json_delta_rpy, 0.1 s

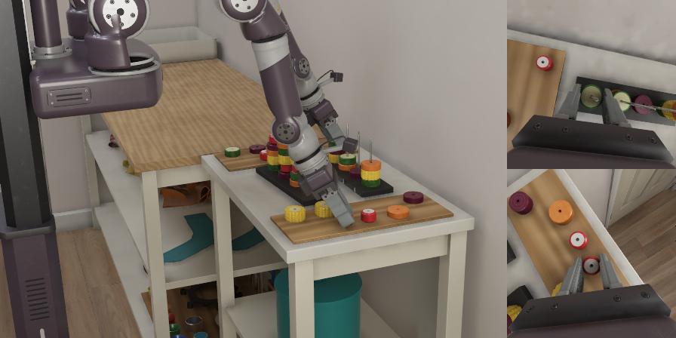R 474 -262 25, 46 -19 -87, -39 -92 0, 32. L 611 93 70, 51 1 -86, 2 -100 0, 40. Base. Camera -131 -1592 638, 28 90 -33, 95 -31 -4

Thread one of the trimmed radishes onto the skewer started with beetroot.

{"right": {"grip": 0.31}, "left": {"position": {"x": 0.1, "y": -0.3, "z": -0.1}, "rotation": {"roll": 0.1, "pitch": 0.2, "yaw": 0.0}, "grip": 0.49}}
